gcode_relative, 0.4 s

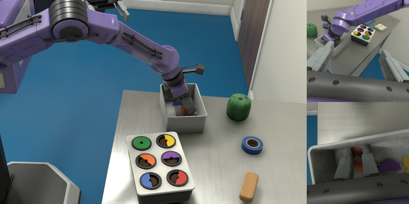R 675 -118 22, 48 5 -88, 11 -99 0, 22. L 408 27 256, 46 -85 -25, -87 -49 5, 94. Camera 496 -1205 869, 4 79 -61, 100 -1 5

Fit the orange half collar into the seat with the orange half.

T1 G91 G1 X-5.6 Y0.7 Z-0.6 A0.0 B3.0 C0.0 S21.8
